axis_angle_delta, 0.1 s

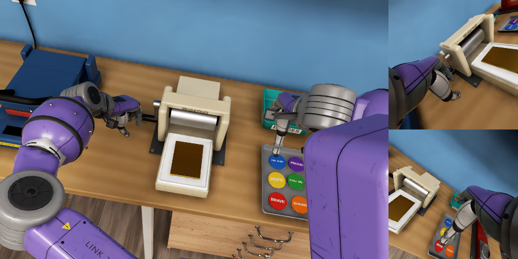R 492 65 292, 0 0 -100, 100 0 0, 96, tips 15 -12 123, 21 106 124, 4 106 125, -13 107 122. L 566 421 101, -3 -14 -99, -90 43 -3, 19, tips 15 -23 124, 15 -71 126, 6 -43 74, -10 -40 66. Camera 54 255 820, 60 -1 -80, 13 -99 11

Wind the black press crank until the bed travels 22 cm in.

right position: 0.0 0.0 0.0
left position: 3.1 -0.3 -0.3; rotation: -0.06 0.06 1.00 9.9; gripper: 2.0; thumb: 0.0 0.0 0.0; index: 0.0 0.0 0.0; middle: 0.0 0.0 0.0; ring: 0.0 0.0 0.0
